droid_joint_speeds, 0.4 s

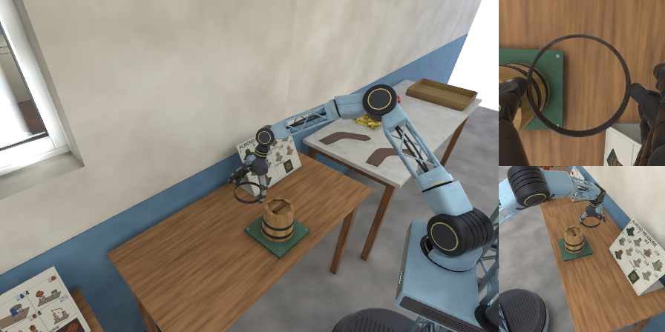R joints 39 55 49 85 -27 48 26, 852 -47 202, 14 31 -94, 95 -30 5, 132, tips 0 -82 176, 30 97 176, 0 73 178, -30 95 176. Torso joints 557. Base. Camera 339 910 1130, 38 -71 -59, -88 -48 2

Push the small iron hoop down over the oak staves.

[0.36, -0.33, 0.13, 0.73, 0.03, -0.32, 0.05, 0.24, 0.000, 0.000, 0.000, 0.000, 0.000, 0.000, 0.000, 0.000, 0.000, 0.000, 0.000, 0.000, 0.003, 0.000, 0.000, 0.000]
